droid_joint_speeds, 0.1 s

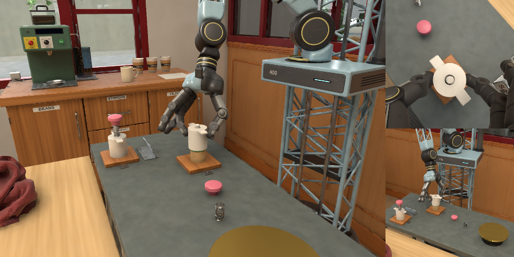R joints 41 35 43 137 16 -6 24, 597 60 105, 38 31 -87, 66 -75 2, 47, tips 0 -37 176, 30 95 176, 0 33 178, -30 102 174. Torso joints 553. Camera 1034 708 393, -51 -79 -34, -84 55 -2

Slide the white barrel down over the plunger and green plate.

[-0.04, 0.07, -0.03, 0.00, -0.01, -0.07, -0.01, 0.79, 0.000, 0.000, 0.000, 0.000, 0.000, 0.000, 0.000, 0.000, 0.000, 0.000, 0.000, 0.000, 0.000]
